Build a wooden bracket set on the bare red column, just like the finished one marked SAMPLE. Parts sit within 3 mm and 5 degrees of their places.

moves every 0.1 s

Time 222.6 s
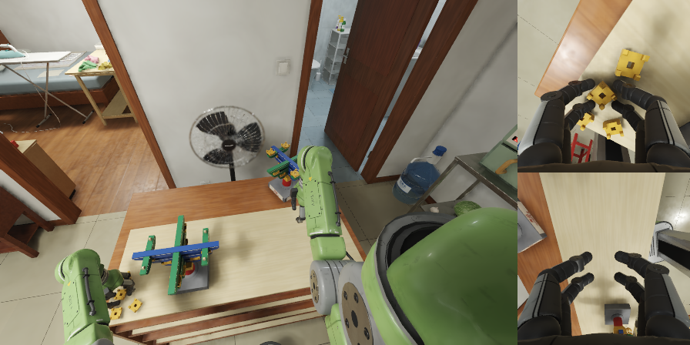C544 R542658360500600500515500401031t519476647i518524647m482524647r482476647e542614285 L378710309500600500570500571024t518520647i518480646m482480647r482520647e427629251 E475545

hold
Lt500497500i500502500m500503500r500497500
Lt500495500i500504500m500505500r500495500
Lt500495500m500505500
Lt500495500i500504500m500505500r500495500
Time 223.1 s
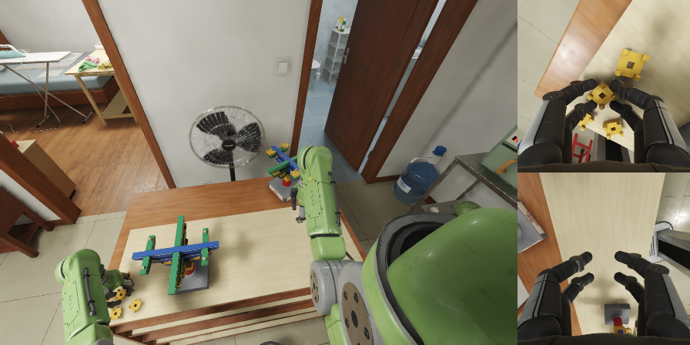C544 R542658360500600500515500401031t519476647i518524647m482524647r482476647e542614285 L378710309500600500570500571017t518516647i518482646m482483647r482517647e427629251 E475545

Lt500495500i500504500m500505500r500495500
Lt500495500i500504500m500505500r500495500
Lt501500500i500501500m500501500r500495500
Lt500498499i500502500m500504499r500497499
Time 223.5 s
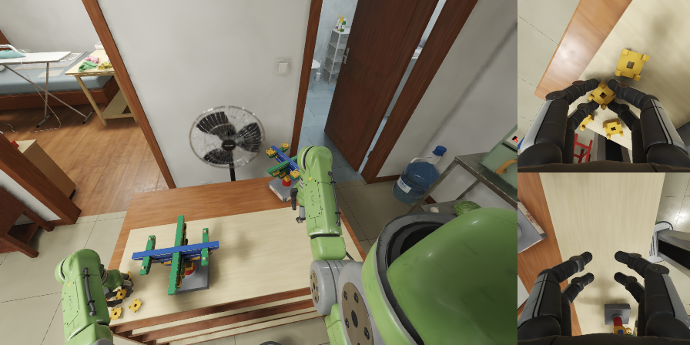C544 R542658360500600500515500401031t519476647i518524647m482524647r482476647e542614285 L378710309500600500570500571012t518513647i518485647m482486647r482513647e427629251 E475545

Lt500494497i500507497m500509496r500493496
Lt500493497i500509497m500510496r500492496
Lt500495498i500507497m500508497r500494497
Lm500506498
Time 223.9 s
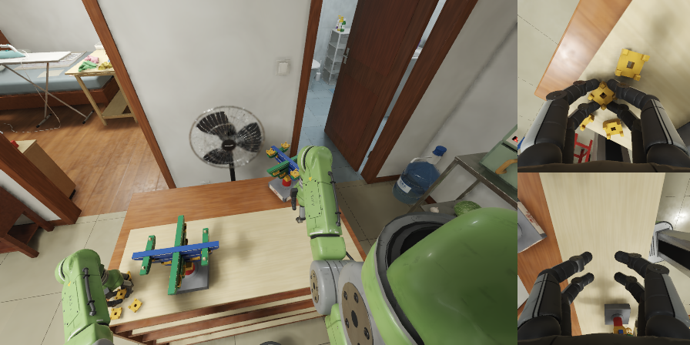C544 R542658360500600500515500401031t519476647i518524647m482524647r482476647e542614285 L378710309500600500570500571010t519512646i518486646m482488646r482512646e427629251 E475545

L500499499
hold
hold
L500493499
L501485499
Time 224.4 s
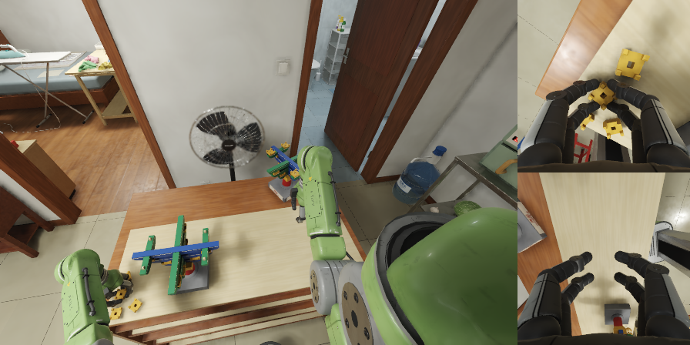C544 R542658360500600500515500401031t519476647i518524647m482524647r482476647e542614285 L378709309500600500570500571010t519512646i518486646m482488646r482512646e427629251 E475545

L501479499
L503477499500501500500
L506475500500506500500t499495498i500507498m500507497r500493498
L510475501499512500500i500508497m500509497
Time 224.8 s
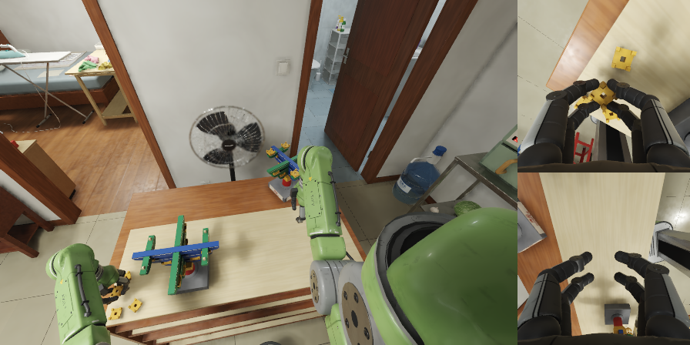C544 R542658360500600500515500401031t519476647i518524647m482524647r482476647e542614285 L379699309499600501573500569010t519512646i518486646m482488646r482512646e429627250 E475545

L510473502499516500500t499494498i501509497m501510496r501491497
L508472503500518499500
L507472503500519499500
L506473502499519499500i501508497r501492497
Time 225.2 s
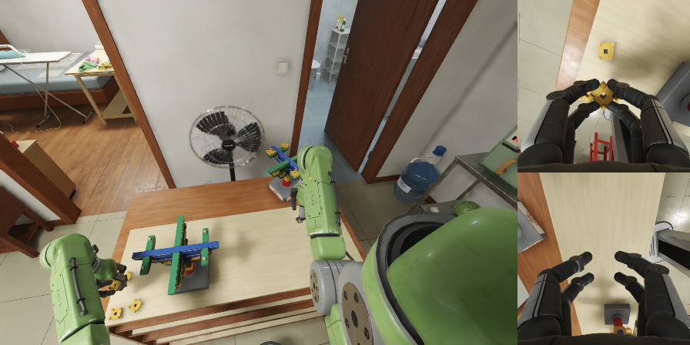C544 R542658360500600500515500401031t519476647i518524647m482524647r482476647e542614285 L383688310499600501588500548009t519512646i518486646m482488646r482512646e431624249 E475545

L504472502499519500500
L504472503500519500500
L505472503500519499500
L506472502500518499500
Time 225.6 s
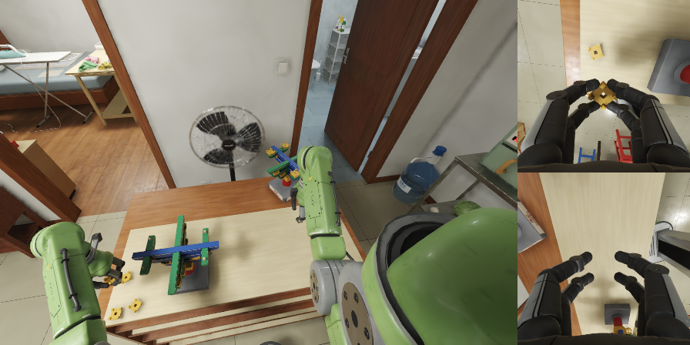C544 R542658360500600500515500401031t519476647i518524647m482524647r482476647e542614285 L385677311499600500597501524009t519512646i518486646m482488646r482512646e431620250 E475545

L507472502500518500500
L509473502499519500500
L511474502499519500500
L514476501500518499500
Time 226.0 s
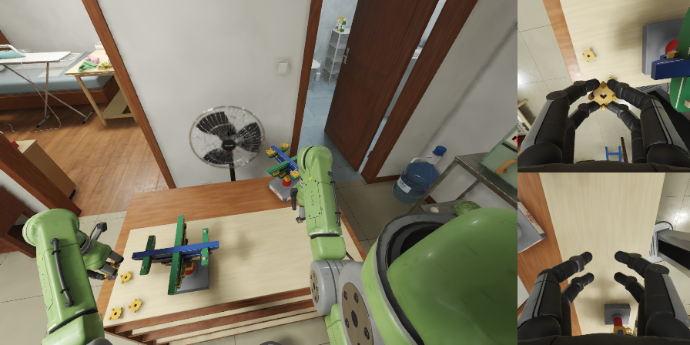C544 R542658360500600500515500401031t519476647i518524647m482524647r482476647e542614285 L389664313499600500600501493009t519512646i518486646m482488646r482512646e433615250 E475545

L517478500500518499500
L520480500500518500500
L523484500499519500500
L525486499499519499500i501509497m501509497r501492497
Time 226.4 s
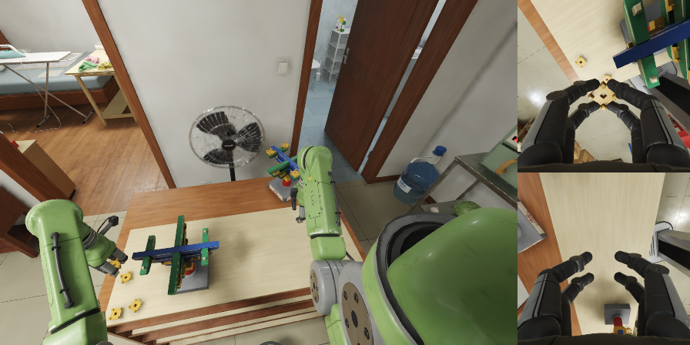C544 R542658360500600500515500401031t519476647i518524647m482524647r482476647e542614285 L397656313499600500594501466009t519512646i518486646m482488646r482512646e436612249 E475545

L526489499500518499500
L527492498500518499500
L528496498499516499500
L527498498500513500500
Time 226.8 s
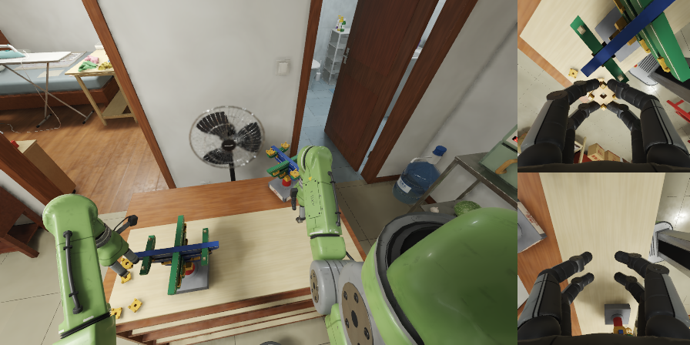C544 R542658360500600500515500401031t519476647i518524647m482524647r482476647e542614285 L409652313500600500582500442009t519512646i518486646m482488646r482512646e441611246 E475545

L522501498500508500500
L515504498
L507503498i501508496m501509496r501492496
L502501499i501508496m501509496r501492496
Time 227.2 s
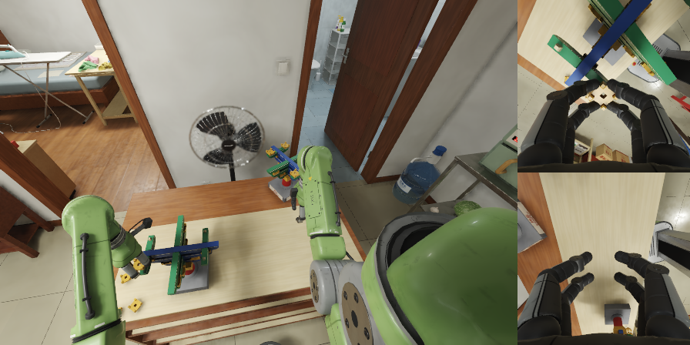C544 R541658360500600500515500401031t519476647i518524647m482524647r482476647e542614286 L415653313499600500577501436009t519512646i518486646m482488646r482512646e443612243 E475545

Li501508497m501509497r501492497
Li501508497m501508497r501491497
Li501508497m501508497r501491497
Li501508497m501509497r501491497
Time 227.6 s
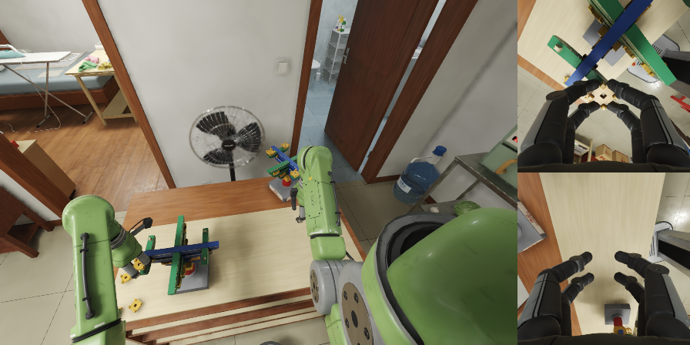C544 R542658360500600500515500401031t519476647i518524647m482524647r482476647e542614285 L416653313500600500577500437009t519512646i518486646m482488646r482512646e443612243 E475545

L500499498i501509497m501509497r501492497
Li501509497m501509497r501492497
L500500498i501508497m501509496r501492496
Li501508497m501509497r501492497
Li501508497m501509497r501492497
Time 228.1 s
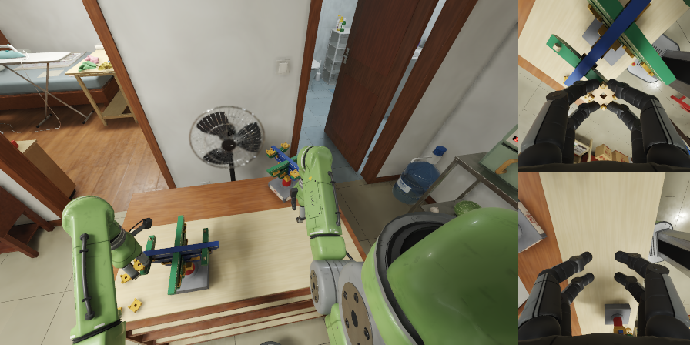C544 R542658360500600500515500401031t519476647i518524647m482524647r482476647e542614285 L415653312500600500577500437009t519512646i518486646m482488646r482512646e443612243 E475545

Li501508497m501509497r501492497
L500500499i502508497m502509496r502492497
L500502500i502508497m502509496r502491497
L500506500500500499500i502508497m502509496r502491497
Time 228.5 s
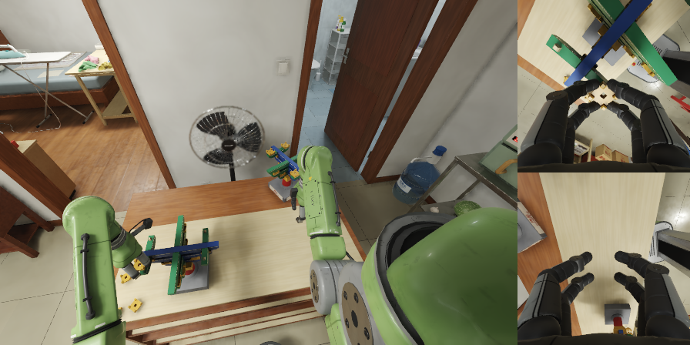C544 R542658360500600500515500401031t519476647i518524647m482524647r482476647e542614285 L415654313500600500577500437009t519512646i518486646m482488646r482512646e443612243 E475545

L500510499i502508497m502509497r502491497
L500510499i502508497m502509497r502492497
L500507499i502508497m502509497r502492497
Li502508497m502509496r502492496
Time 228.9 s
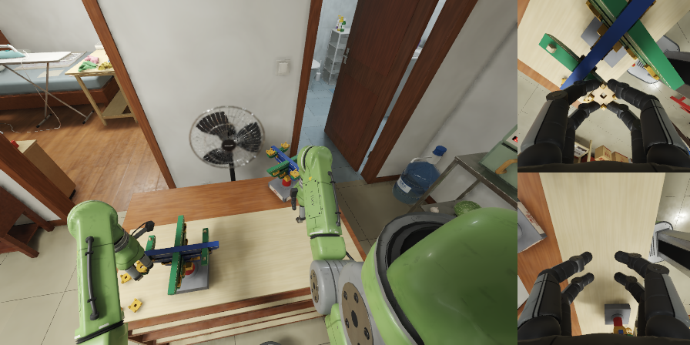C544 R542658360500600500515500401031t519476647i518524647m482524647r482476647e542614285 L415658313501600500577499437009t519512646i518486646m482488647r482512646e443614243 E475545

L500501498501497500500i502508497m502509496r502492496
Li502508497m502509496r502492496
L500499499500498500500i502508497m502509497r502492497
Li502508497m502509497r502492497
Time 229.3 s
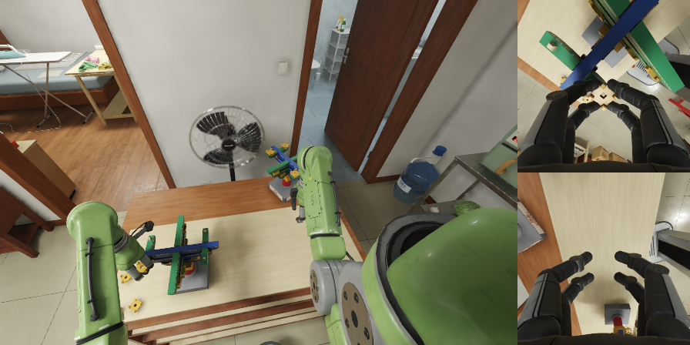C544 R542658360500600500515500401031t519476647i518524647m482524647r482476647e542614285 L415658313501600500579500439009t519512646i518486646m482488646r482512646e443614243 E475545

Li502508497m502508497r502492497
Li502508497m502509496r502492497
Lt499497499i501504499m501504499r501496499
Lt500499500i500501500m500500501r500499500
Lt500501500i500499500m500499500r500501500
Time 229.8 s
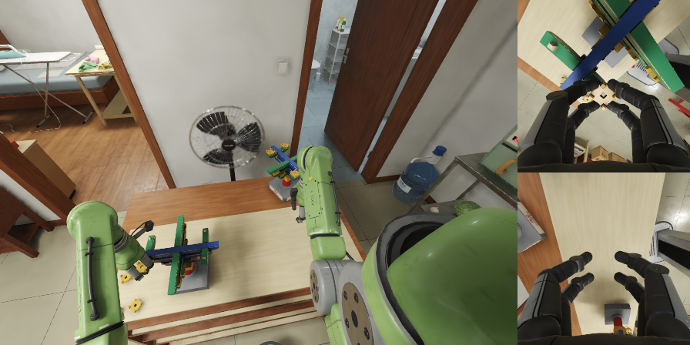C544 R542658360500600500515500401031t519476647i518524647m482524647r482476647e542614285 L415658313501600500579500439010t519512647i518486646m482487647r482512646e443614243 E475545

Lt500502500i500498500m500499500r500502500
Lt500503499i500498499m500498499r500502499
Lt500503500i500497500m500497500r500503500
Lt500507500i500493500m500493500r500507500
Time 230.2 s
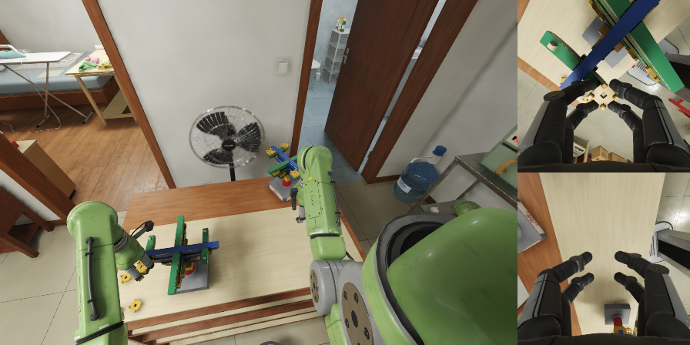C544 R542658360500600500515500401031t519476647i518524647m482524647r482476647e542614285 L415658313501600500579500439016t519516646i518483646m482484647r482515646e443614243 E475545

Lr500506501
Lt500504500i500497501
hold
L500496499t500503500i500498500m500497500r500504500
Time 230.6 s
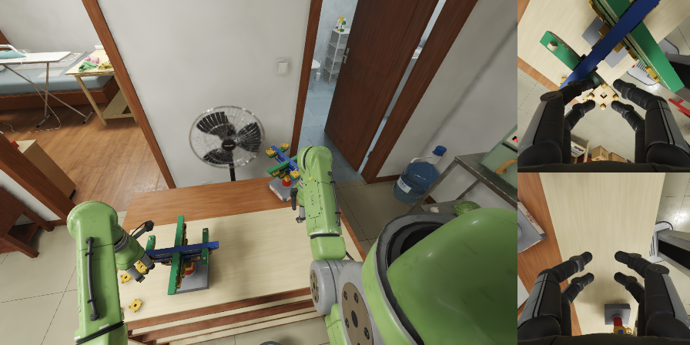C544 R542658360500600500515500401031t519476647i518524647m482524647r482476647e542614285 L415658313501600500579500439026t519521647i518478647m482479647r482520647e443614243 E475545

L500489499i500498500m500497500
L500483499
L498481499
L489483502500503501500
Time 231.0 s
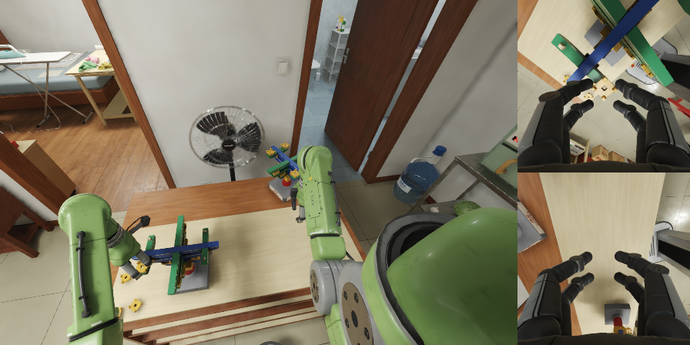C544 R542658360500600500515500401031t519476647i518524647m482524647r482476647e542614285 L414651313500600500579500439031t519524647i518477647m482476647r482524647e443610244 E475545

L476489507500507501500
L466498506500510500500t500504500i500495500m500496500r500504500
L460508501500513500500
L461519491500516500500r500504500
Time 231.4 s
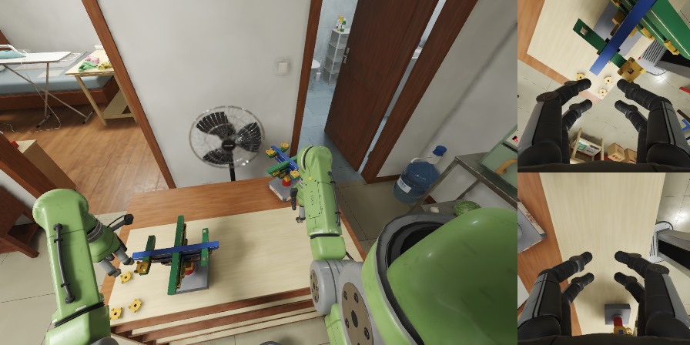C544 R542659360499600500515500401031t519476647i518524647m482524647r482476647e542614285 L400652315501600500568499426038t519527647i518473647m482473647r482527647e437610250 E475545

L465529481500517501500
L471536474501518501500
L477539470501519501500
L481542470500519501500
